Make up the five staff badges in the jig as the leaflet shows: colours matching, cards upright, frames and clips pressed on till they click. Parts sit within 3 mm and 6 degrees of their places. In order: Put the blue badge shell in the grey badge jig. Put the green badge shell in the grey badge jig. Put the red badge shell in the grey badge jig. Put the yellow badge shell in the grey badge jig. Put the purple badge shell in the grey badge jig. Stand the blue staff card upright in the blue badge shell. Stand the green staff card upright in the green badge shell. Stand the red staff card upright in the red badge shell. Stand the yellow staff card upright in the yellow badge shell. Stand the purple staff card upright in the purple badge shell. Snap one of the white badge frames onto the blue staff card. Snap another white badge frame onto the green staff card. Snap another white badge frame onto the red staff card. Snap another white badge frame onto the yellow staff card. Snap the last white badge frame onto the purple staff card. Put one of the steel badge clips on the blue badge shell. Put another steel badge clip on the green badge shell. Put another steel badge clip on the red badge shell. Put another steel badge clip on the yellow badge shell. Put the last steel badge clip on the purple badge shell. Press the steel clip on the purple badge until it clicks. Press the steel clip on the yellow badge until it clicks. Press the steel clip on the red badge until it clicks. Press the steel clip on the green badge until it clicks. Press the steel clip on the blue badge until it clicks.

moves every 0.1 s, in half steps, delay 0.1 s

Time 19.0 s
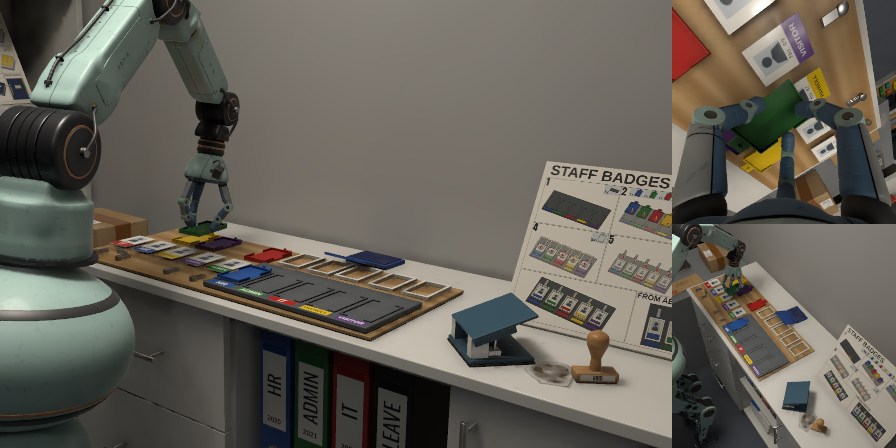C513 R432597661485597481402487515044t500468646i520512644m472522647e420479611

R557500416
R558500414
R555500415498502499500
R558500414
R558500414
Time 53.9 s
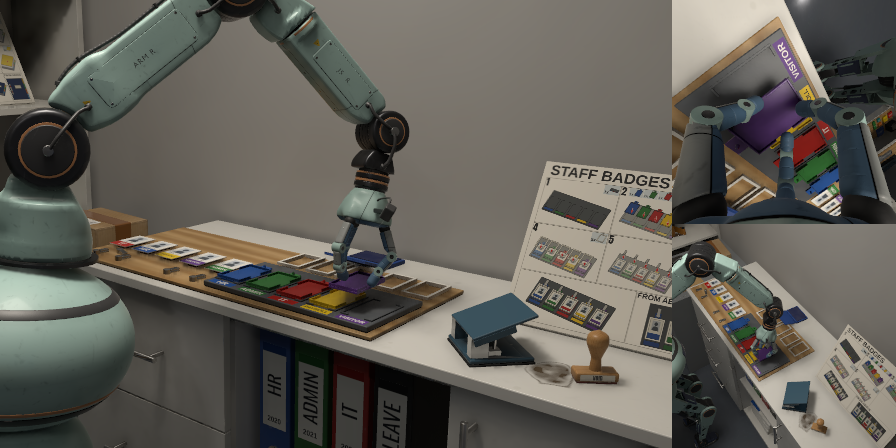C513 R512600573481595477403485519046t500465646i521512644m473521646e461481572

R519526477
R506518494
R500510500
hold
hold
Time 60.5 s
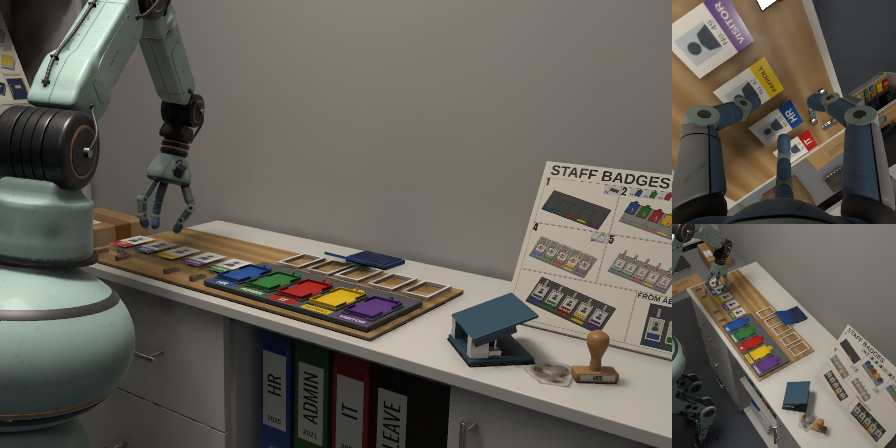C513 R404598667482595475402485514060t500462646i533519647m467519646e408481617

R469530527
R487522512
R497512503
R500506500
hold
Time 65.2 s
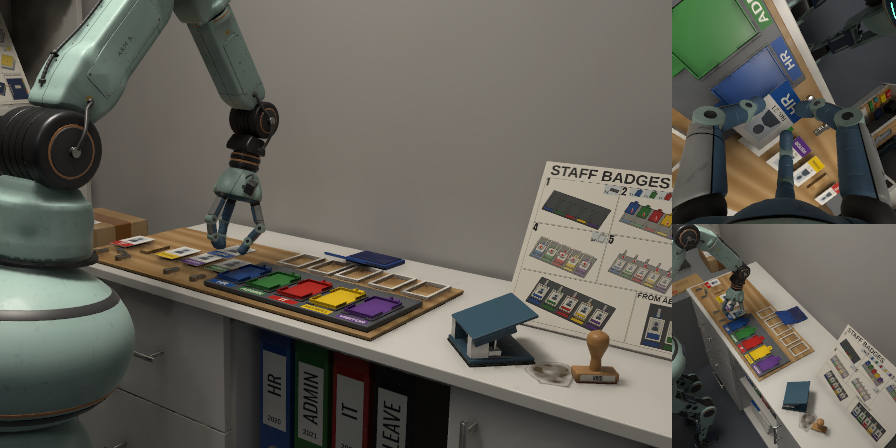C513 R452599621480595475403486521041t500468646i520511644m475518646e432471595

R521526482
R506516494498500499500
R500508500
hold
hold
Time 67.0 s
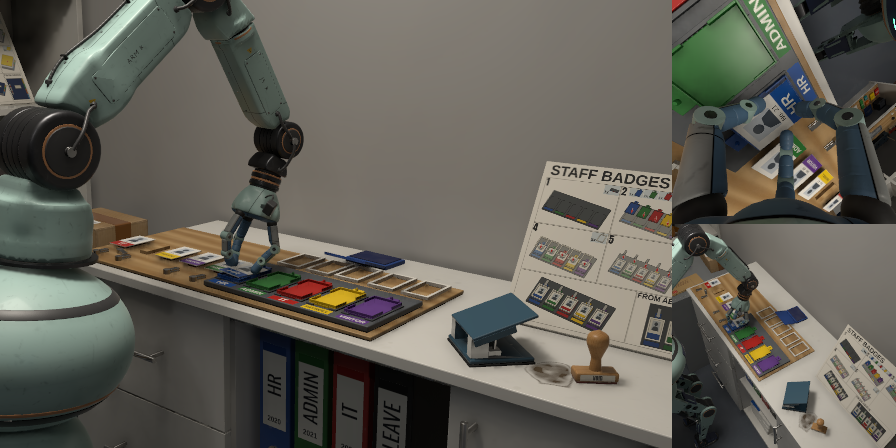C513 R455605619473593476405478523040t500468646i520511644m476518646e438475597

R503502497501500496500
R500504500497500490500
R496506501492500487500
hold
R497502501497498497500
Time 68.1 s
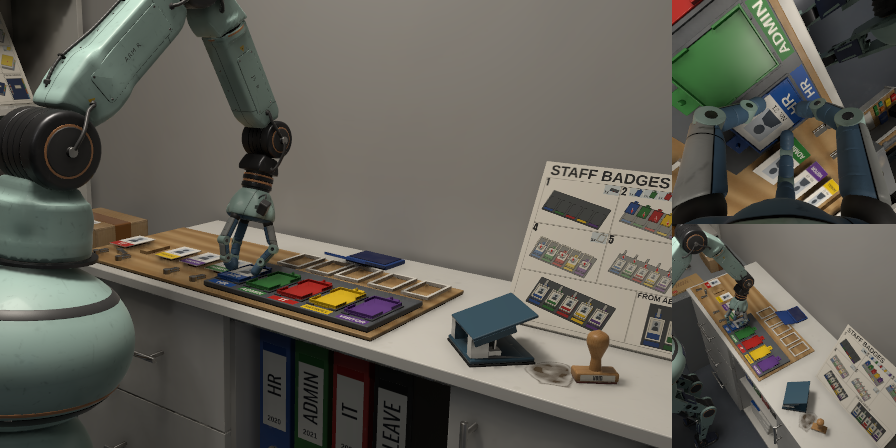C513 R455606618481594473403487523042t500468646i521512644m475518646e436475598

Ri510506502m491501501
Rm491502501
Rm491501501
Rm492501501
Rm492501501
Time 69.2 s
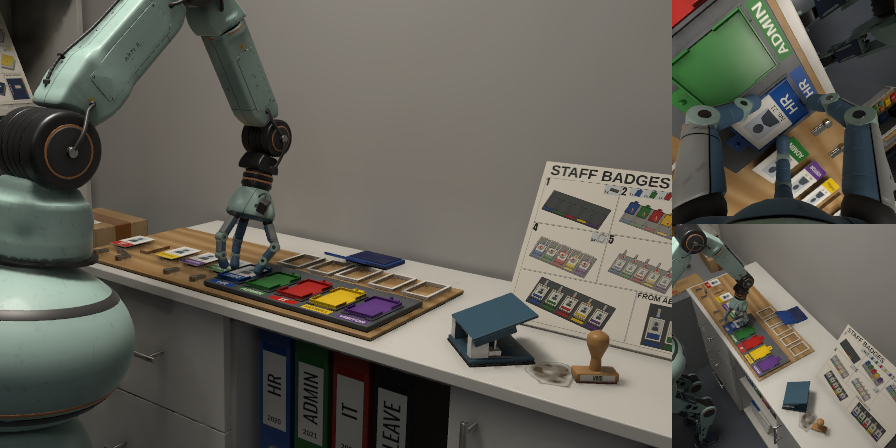C513 R455605618481594473403487523061t500462646i532519646m463519647e435474597

R501476498m503500500
R496468505
R479468537502496501500
R461478569506492502500
R453504585506490502500m501500500
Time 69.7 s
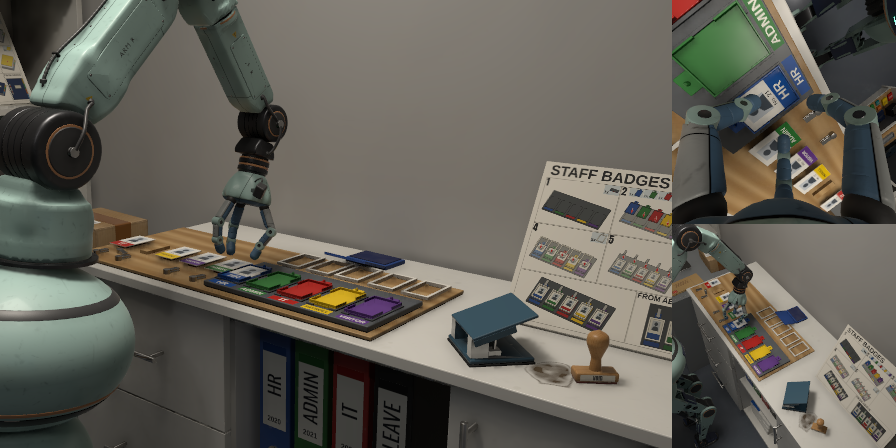C513 R450598626481595474403486519060t500462646i532519646m466519647e430471597

R457528580506490502500
R472530550
R490520518
hold
R503504499
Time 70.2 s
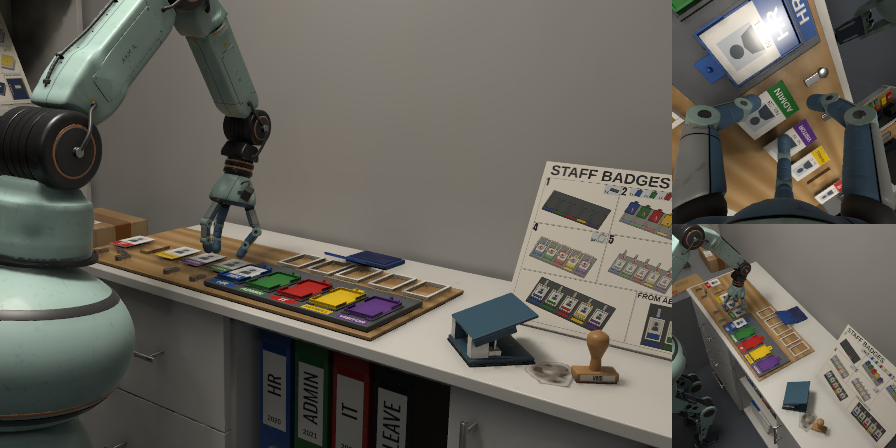C513 R444603637482595476402485515060t500462646i532519646m467519647e429476604

hold
hold
hold
R501510498
R500520500
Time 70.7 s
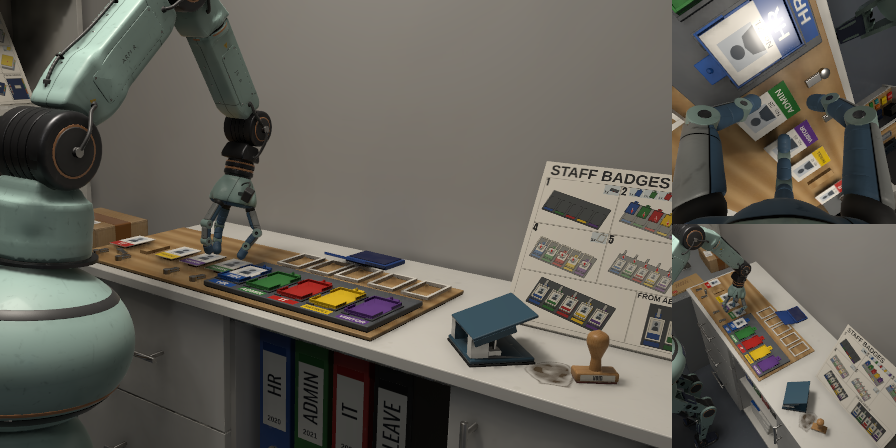C513 R444604637482595476402485515060t500462646i532519646m467519647e429477605

R500522500
R500518500
R500510500
R500506500
hold
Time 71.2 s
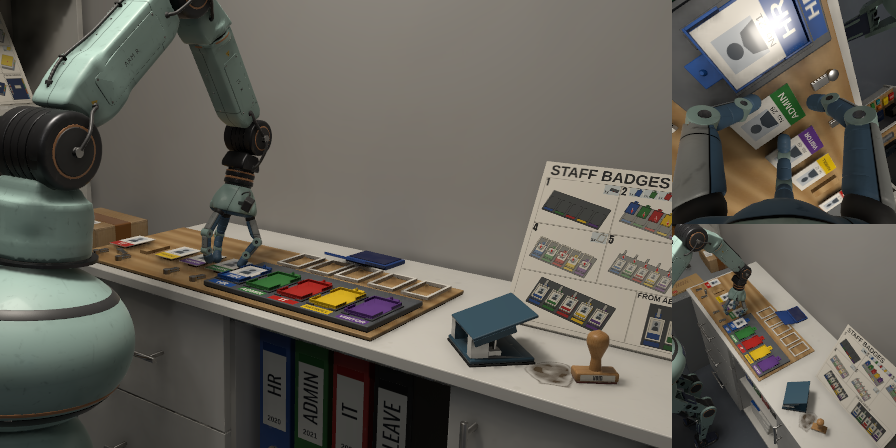C513 R444608637482595476402485515060t500462646i532519646m467519647e430479606

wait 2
Rt500510500i496498500m509495500
hold
Rt500504500i496498500m505497499
Rt500499500i496498500m504497499
Ri496498500m500498499
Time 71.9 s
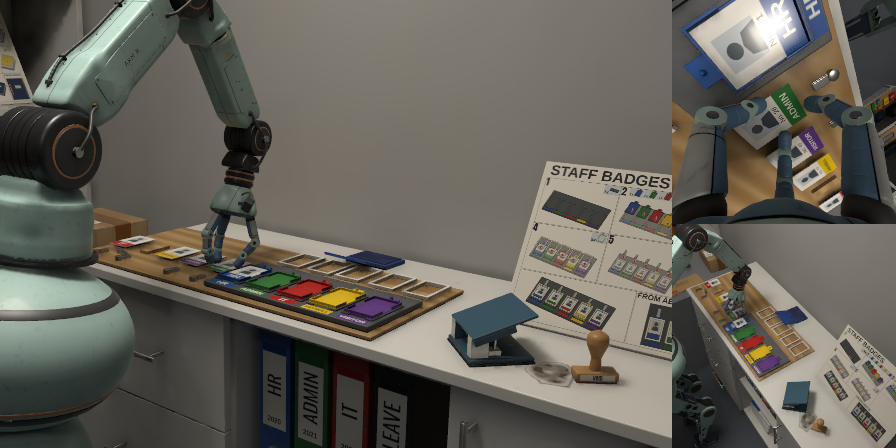C513 R444608637482595476402485515048t500469647i529517646m473517647e430479606

Ri496497500
Rt500504499i497498499m504496499
Rt500507498i494496497m508494497
Rt500508498m509494497
hold
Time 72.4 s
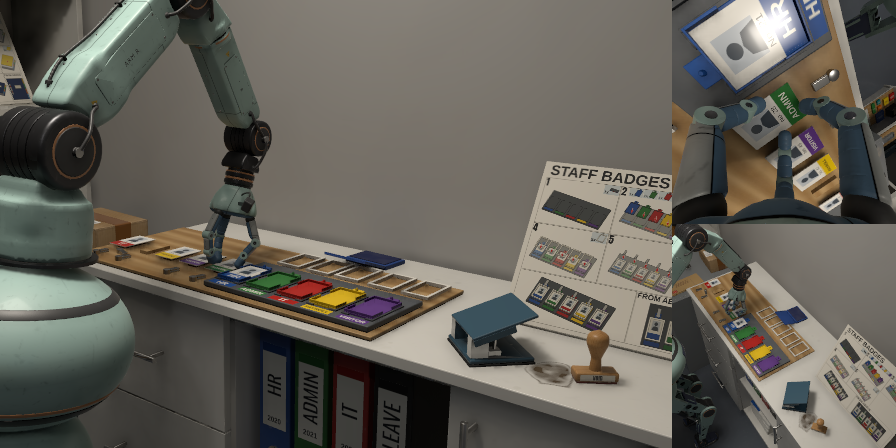C513 R444608637482595476402485515043t500468646i522513645m474518646e430479606

hold
R500498500
R500494500
R500490500
R500486500
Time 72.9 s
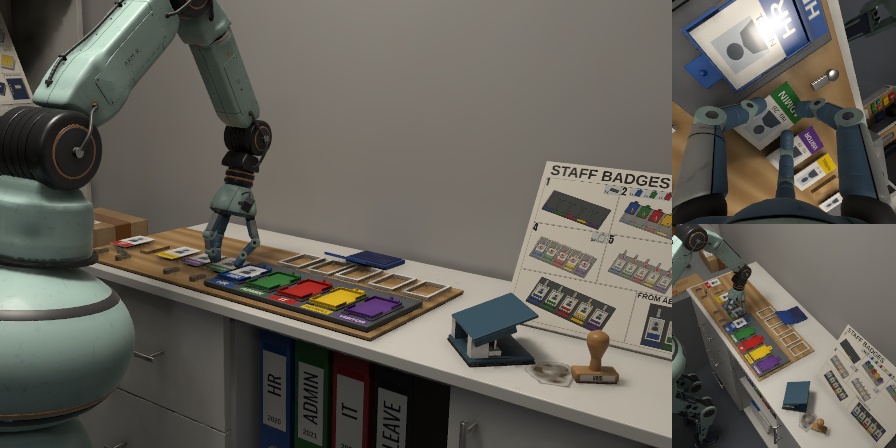C513 R444608637482595476402485515040t500469646i520511644m476519646e430478606

R500474500
R503466497
R515462482
R529466466
R544476448498500499500
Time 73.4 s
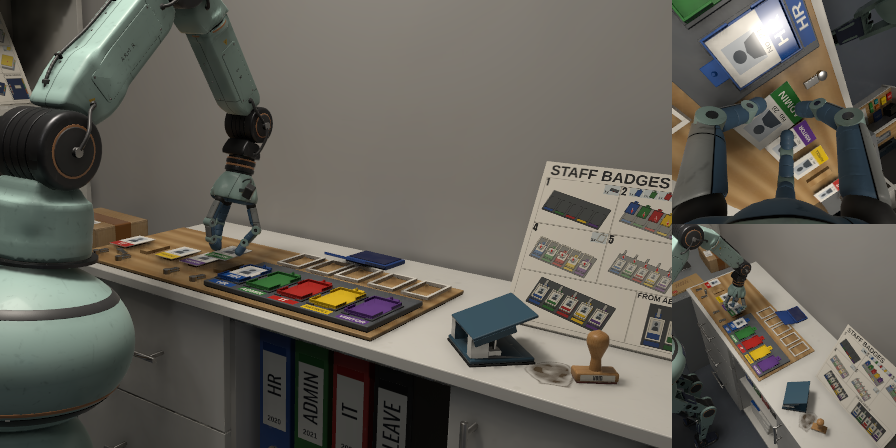C513 R447599634482595476402485515040t500469646i520511644m476519646e429473600

R554490436
R557496433498502499500
R557500433
R554504436
R551508439499502497500
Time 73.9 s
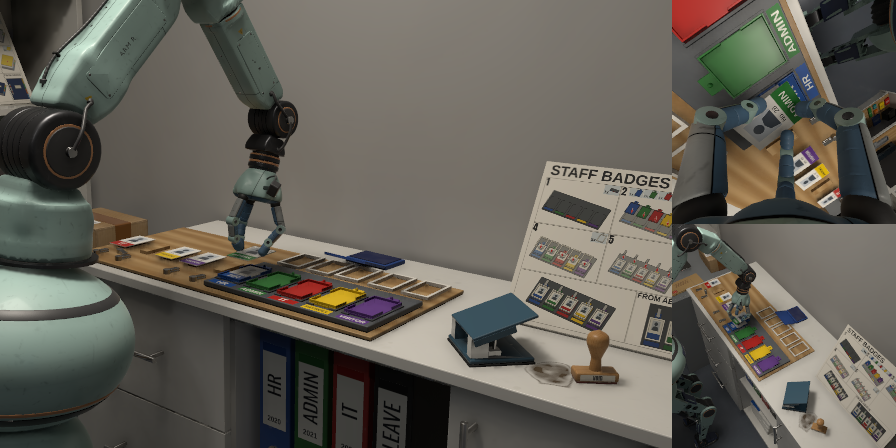C513 R461597617481595476402485516040t500469646i520511644m476519646e436470591

R541518451
R530526464
R517524481498500499500
R504516495
R499508502
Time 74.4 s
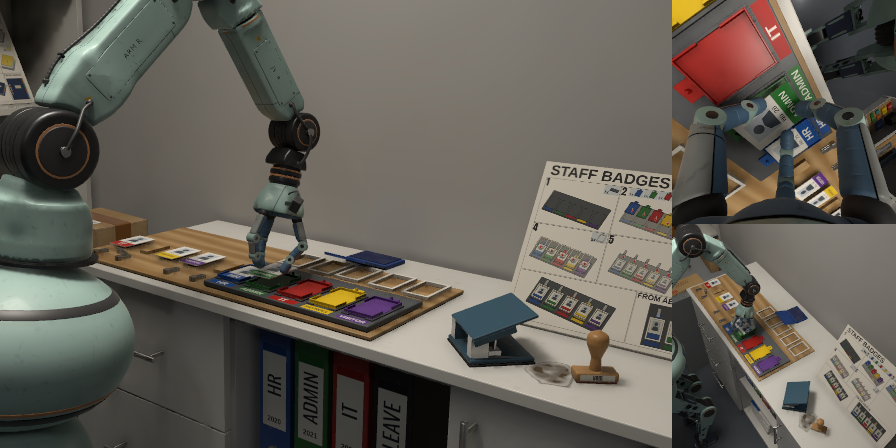C513 R470603607482595475402486517040t500469646i520511644m476519646e441473590

R499504502
R500502500
hold
hold
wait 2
R503502499496506511500
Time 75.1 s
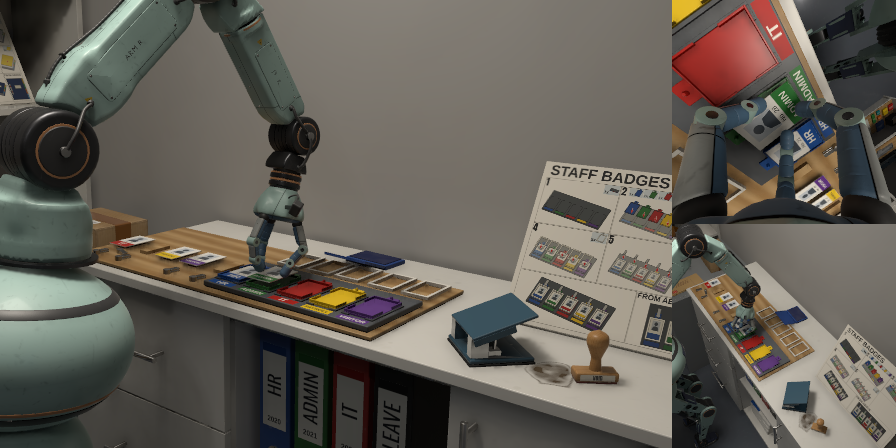C513 R470603607482595475402486517040t500469646i520511644m476519646e441473590

R504504499495512521500
R504508501497510516500
R502508501498504506500
R501504503
R503502503501500498500
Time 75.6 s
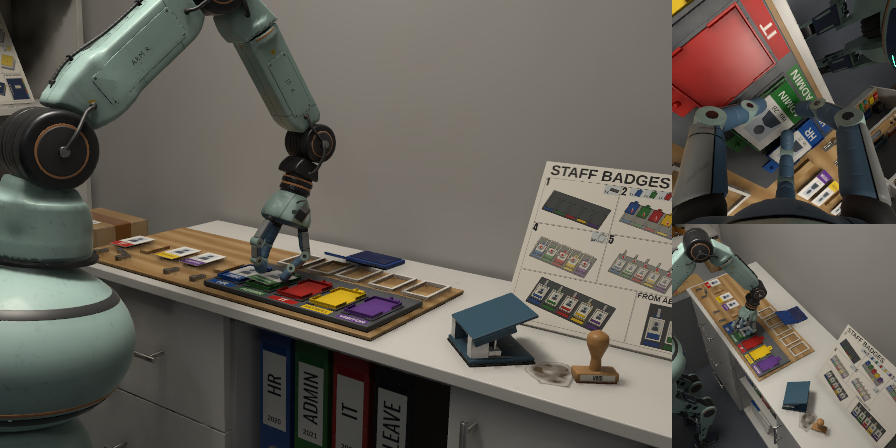C513 R470605607471592474406477523040t500469646i520511644m476519646e446478592

R502502501505500498500
R501504498508500494500
R501502496506500494500
R503502497502500494500
R500504500496500492500
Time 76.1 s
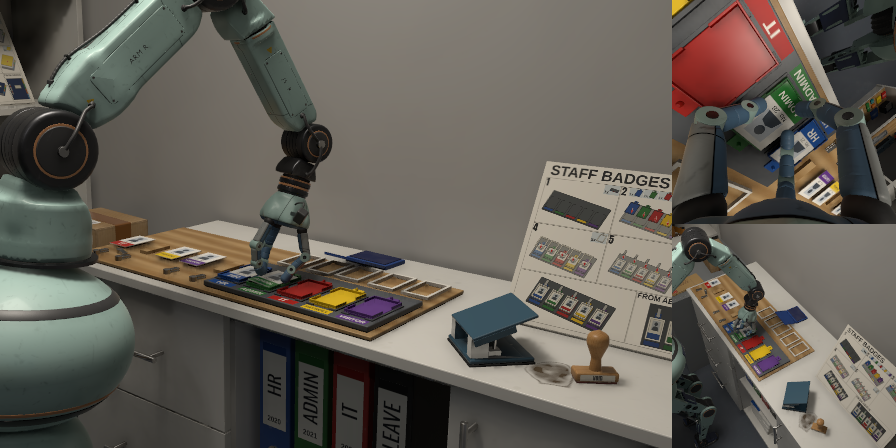C513 R471606607475594477405481523040t500469646i520511644m476519646e445476590

R497504503491500488500
R497504503495500490500
hold
R500500500
hold
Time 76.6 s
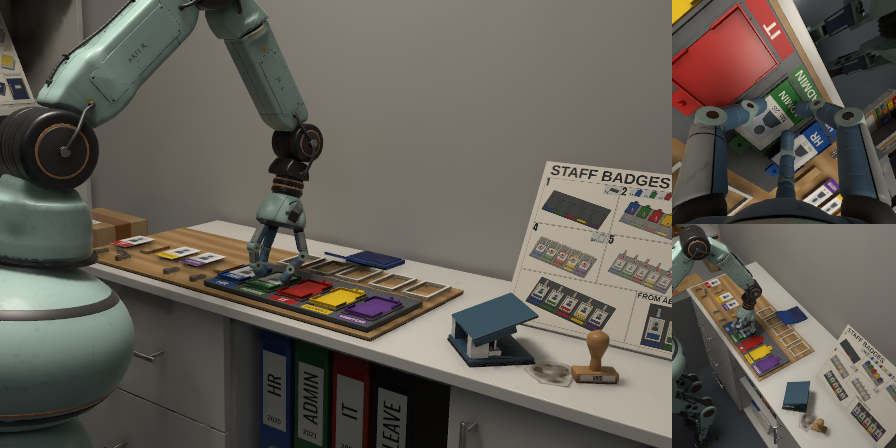C513 R470606607481595475404487523040t500469646i520511644m476519646e443476592

Rt500506498m506493497
Rt500503499i503502502m503495499
Rt500497500i509505503m497498500
Rt500493500i512507502m492501500
Rt500493500i510506501m491501500
Rt500494500m491501500
R500500500498500499500t500498500m492500501
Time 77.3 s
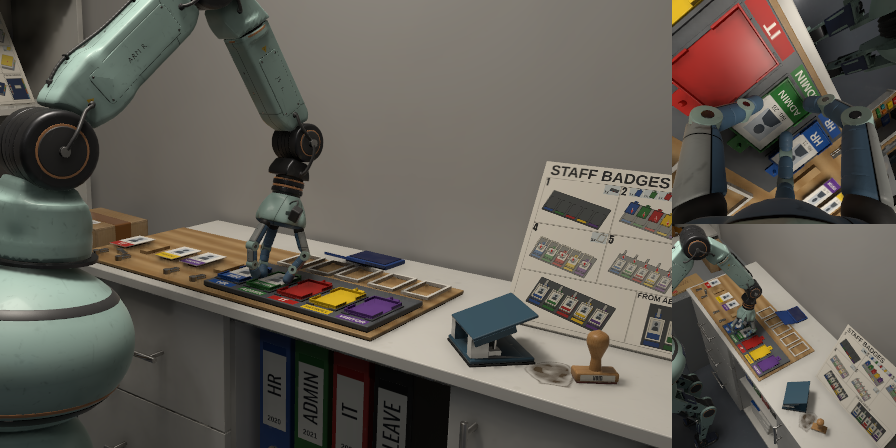C513 R470606607481595475404486523056t500463646i531518646m471519646e443476591

Rm493500501
Rm493500501
hold
R501500498m497500501
R499498497
R498496499
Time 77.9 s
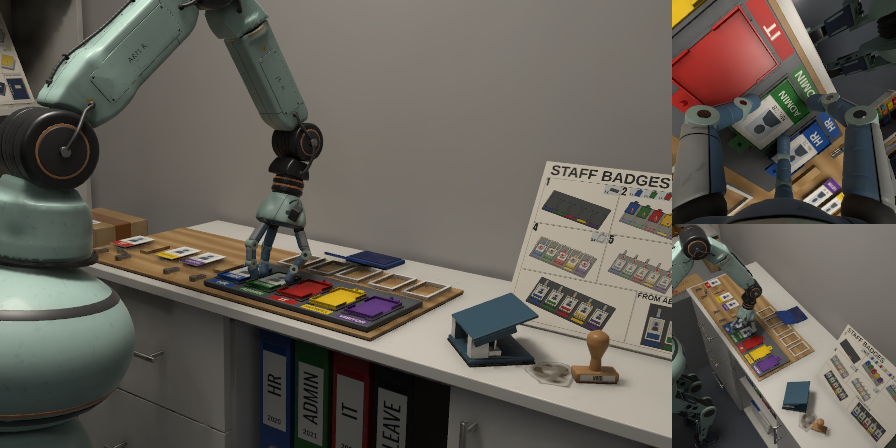C513 R470606607481595474404487523061t500461646i533519646m466519646e443475591

R498492499m499500501
R499486497m501500500
R501476498m503500499
R497466503
R481468519m502500500
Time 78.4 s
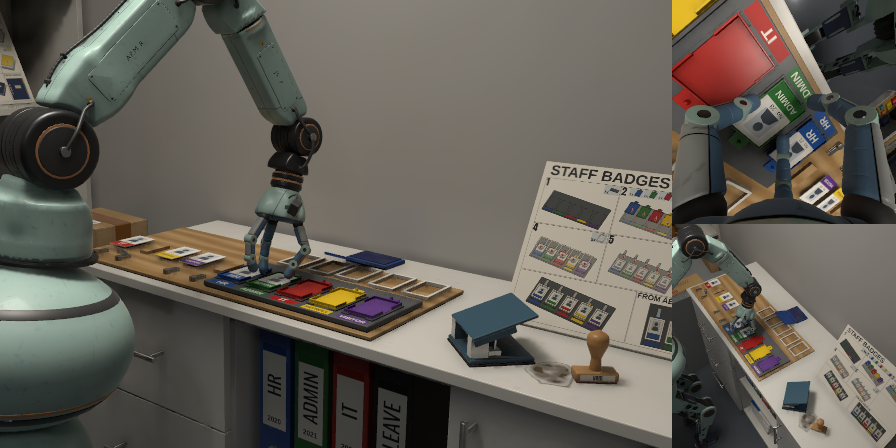C513 R470601606481595474404487523061t500461646i533519646m466519646e440472589

R460476535500498500500
R440488551501498503500
R426496565501498503500
R423500568502498501500
R421500568502498501500
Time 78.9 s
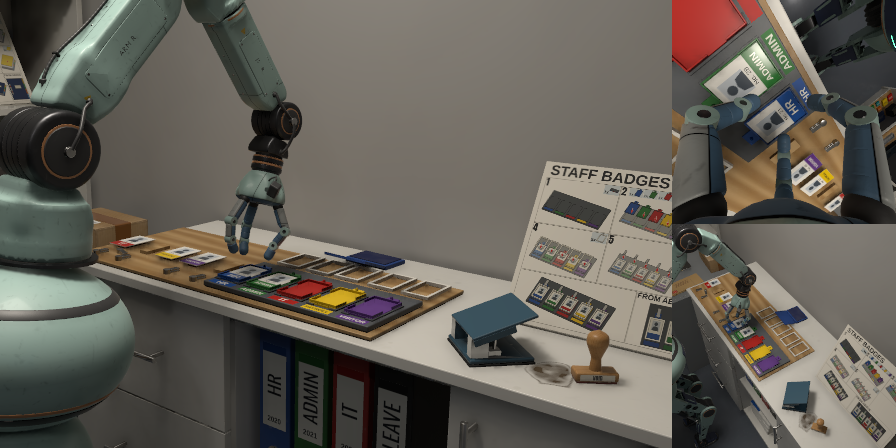C513 R453597621481595474403487522060t500461646i533519646m467519647e431470595

R424500567
R421500568502498501500
R423500568502498501500
R424500567501498503500
R423500568501498503500
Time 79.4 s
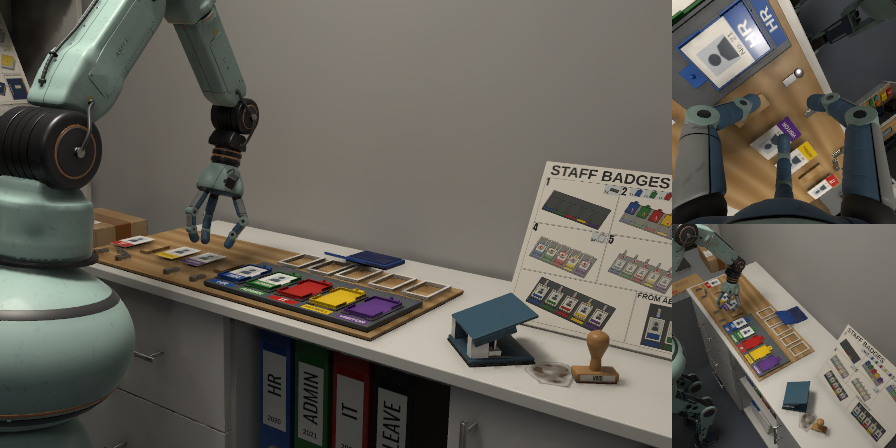C513 R434597638482595474403487519060t500461646i533519646m467519647e422472603

R421500568502498501500
R421500568504498501500
R424502567503498503500
R424500567501498503500
R424500567502498501500
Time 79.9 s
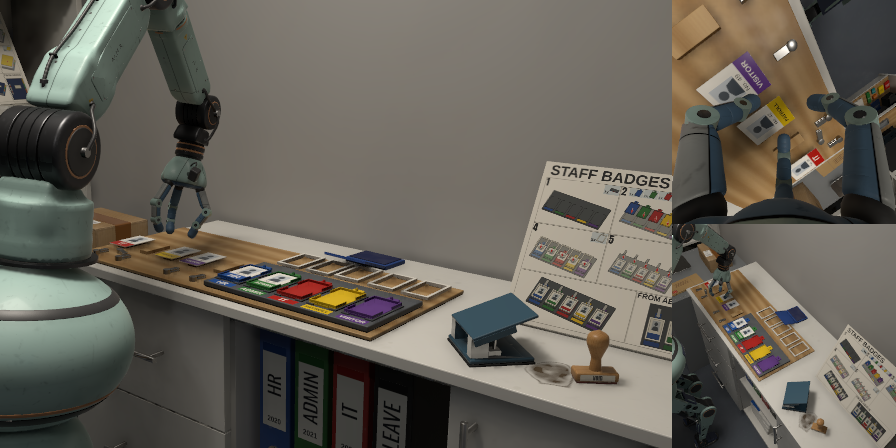C513 R413597657481595475403485517060t500461646i533519646m467519647e412477613

R424500567502498501500
R424500567502498501500
R426504565
R430510560501498503500
R442520550
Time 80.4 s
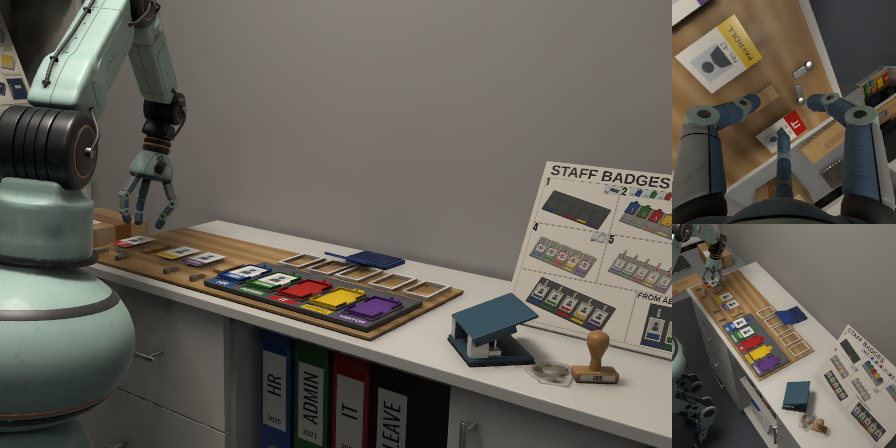C513 R392598675482595475402486515060t500461646i533519646m467519647e401487622

R460530535
R479526518502500501500
R492518506
R500508500
R503504499
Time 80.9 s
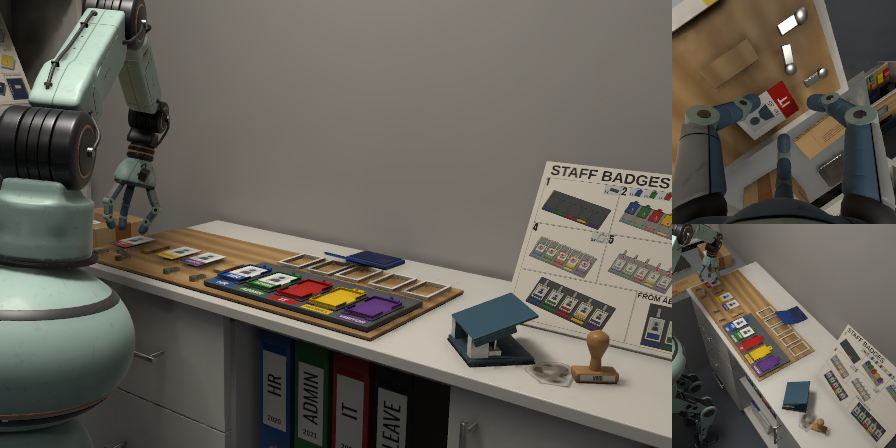C513 R384603682482595475402485514060t500461646i533519646m467519647e398493627

hold
hold
R500510500
R503520499502500501500
R502522501
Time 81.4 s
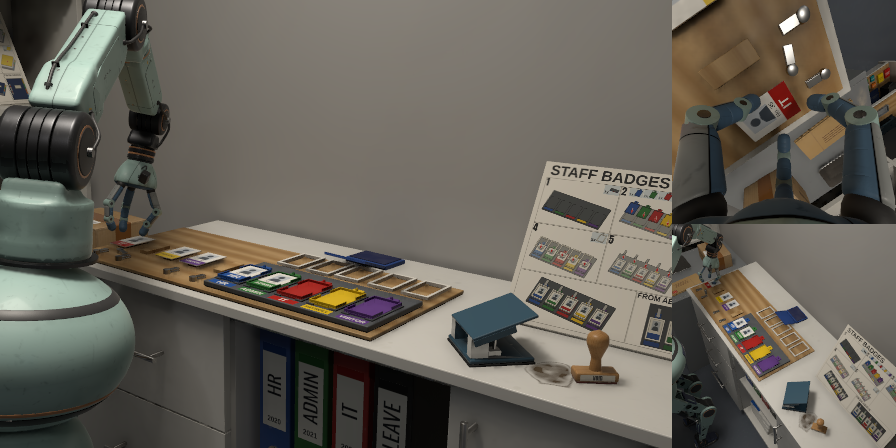C513 R384605681481595475402485514060t500461646i533519646m467519647e399494627

R500516500
R500512500
hold
R500502500
hold
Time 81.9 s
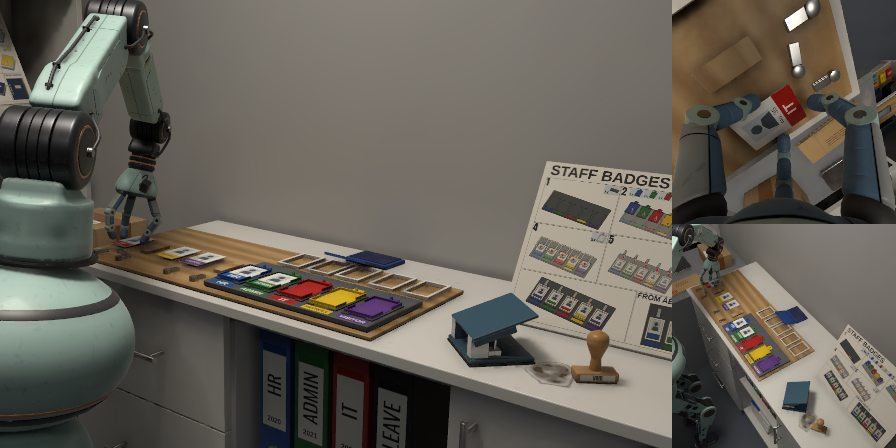C513 R385609681481595476402484514060t500461646i533519646m467519647e399495628

hold
Rt500506500i495497500m505498500
Rt500511500i492495500
Rt500507500i496498500m505497500
Rt500505500i496498500m504497500
Rt500500501i497498500m504496500
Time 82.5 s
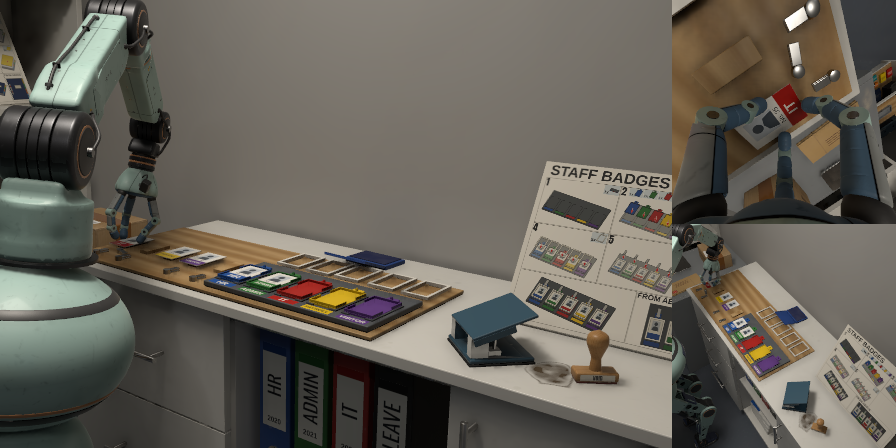C513 R385608681481595476402484514047t500469647i527516646m471518647e399495628

Rt500502500i499499500m502498499
Rt500505498i495497498m506495497
Rt500507497i494496497m509494496
Ri494497498
hold
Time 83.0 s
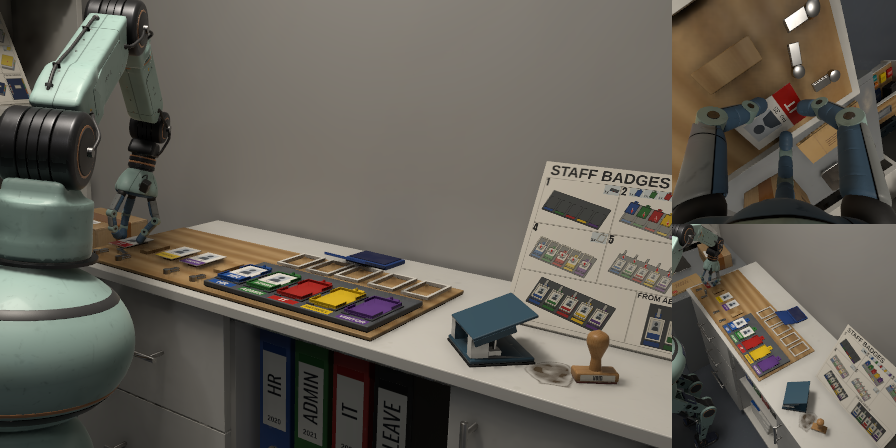C513 R385609681481595476402484514041t500470646i520511644m474519646e399495628

hold
R500498500
R500496500
R500490500
R500484500
R500474500
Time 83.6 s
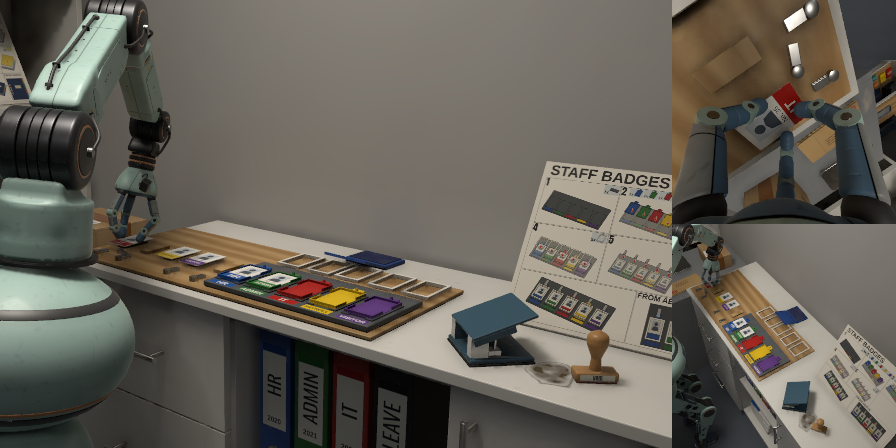C513 R385607681481595476402484514040t500470646i519511644m474520646e399494627

R503466497
R521460482
R542462464
R563476446
R579492432
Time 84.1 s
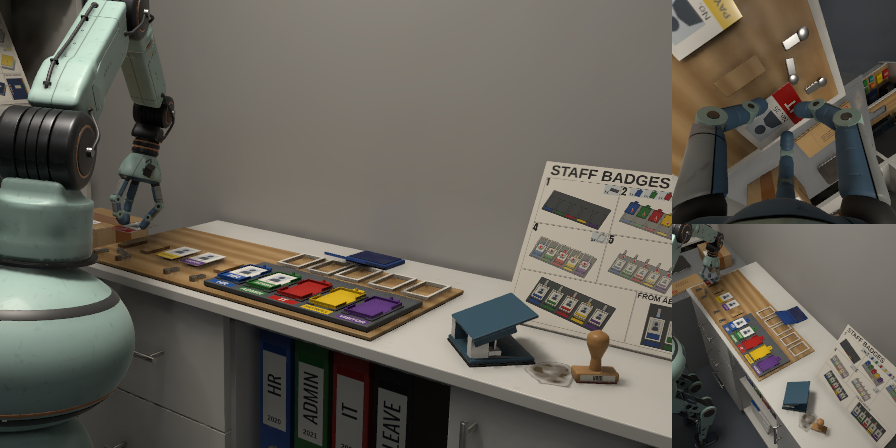C513 R393598674481595476402484514040t500470646i519511644m474520646e403484620

R584500430498500499500
R584500430
R581500431
R584500430
R584500430
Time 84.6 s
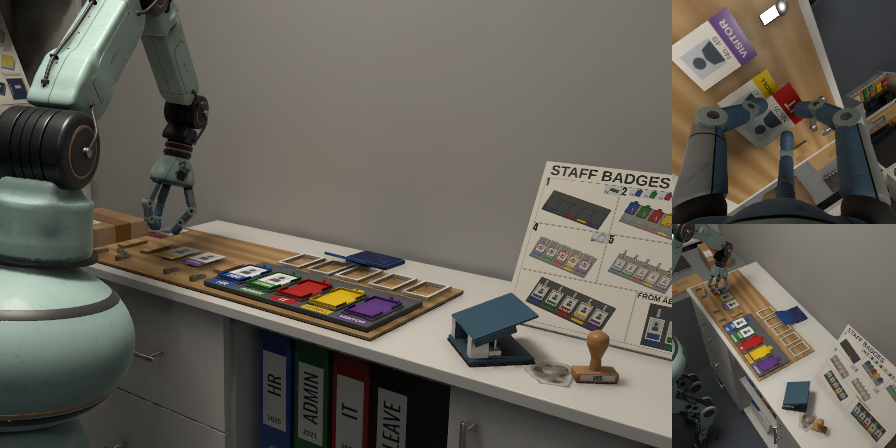C513 R414598657481595476402484514040t500470646i519511644m474520646e414476610

R585500428
R582500429
R582500429499502497500
R585500428
R582500429
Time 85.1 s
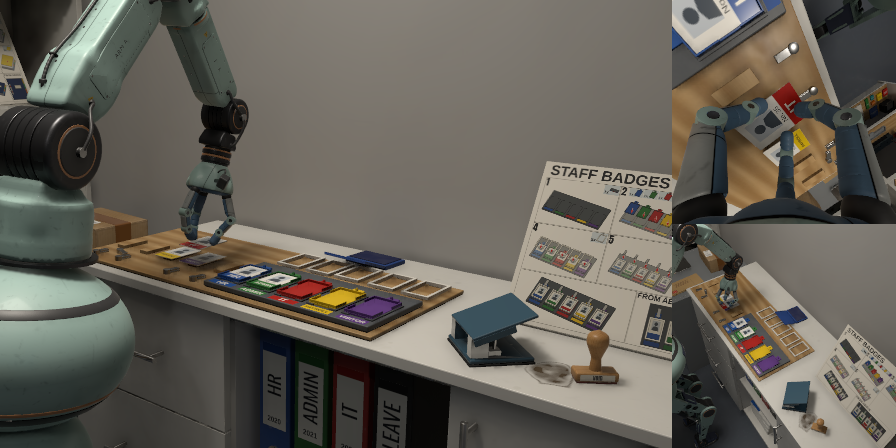C513 R437598637481595477402484515040t500470646i519511644m474520646e425471600

R581500431
R584498430
R584498430
R585500428
R581502431
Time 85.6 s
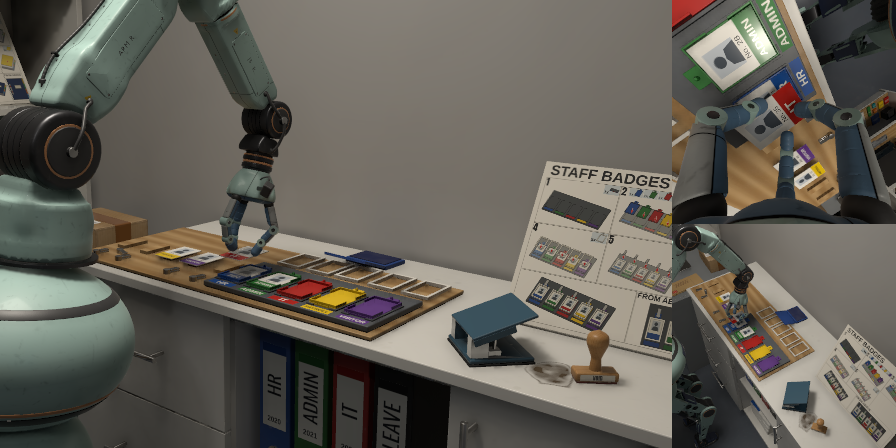C513 R460597617481595477402484515040t500470646i519511644m474520646e435470591

R582500429
R578500434
R572502438
R561516447
R545528463
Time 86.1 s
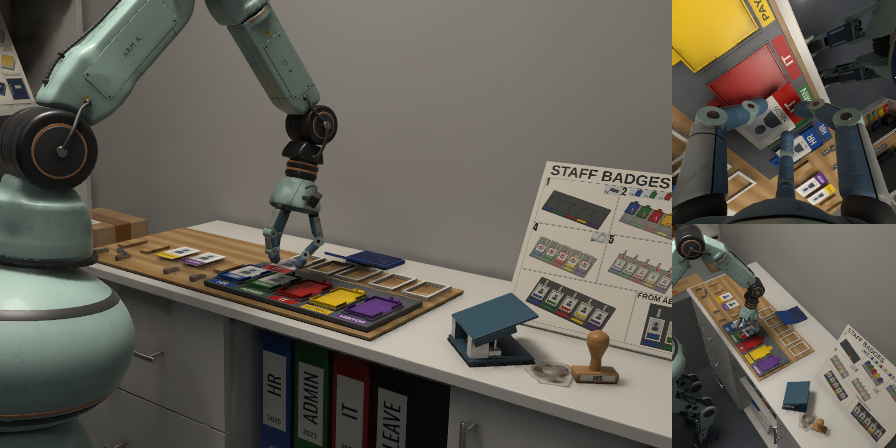C513 R482599598481595477402484515040t500470646i519511644m474520646e446473584

R524526481498500499500
R508516496
R500508500499500497500
hold
hold
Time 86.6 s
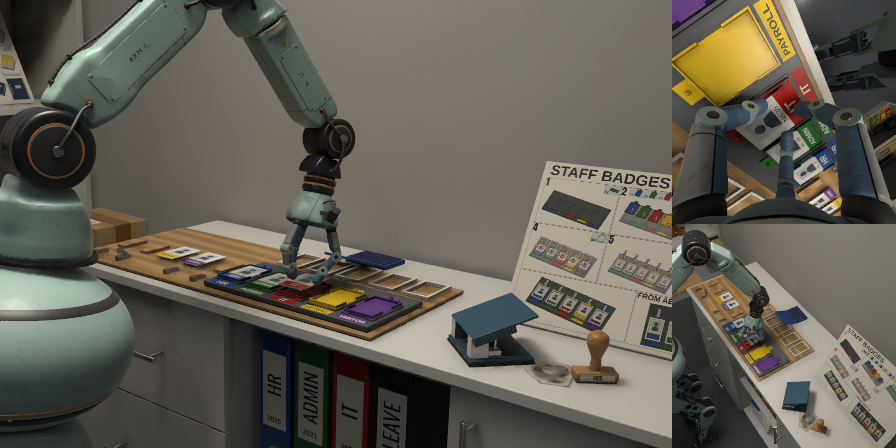C513 R485603595482595476402485516040t500470646i519511644m474520646e449475584

hold
hold
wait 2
R502504501496506511500
R504508501493512521500
R506508502495508515500
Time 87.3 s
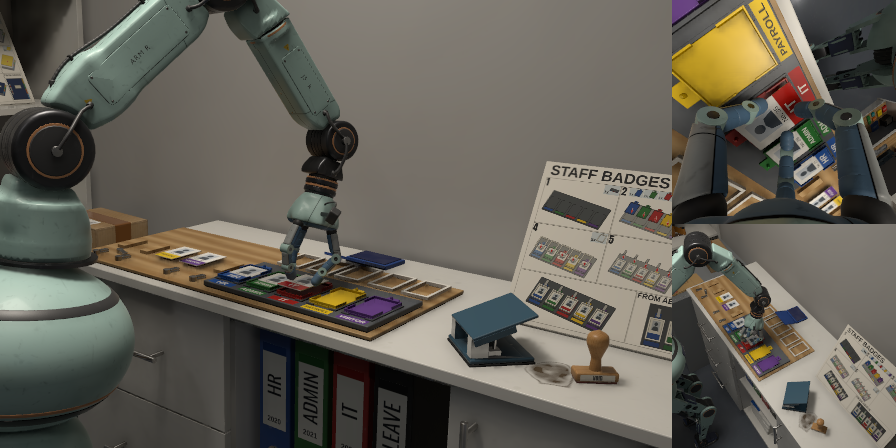C513 R485604595474593474404478520040t500470646i519511644m474520646e452479585

R502506501
R502504501
R503502503503500499500
R503502503505500498500
R501504498508500494500
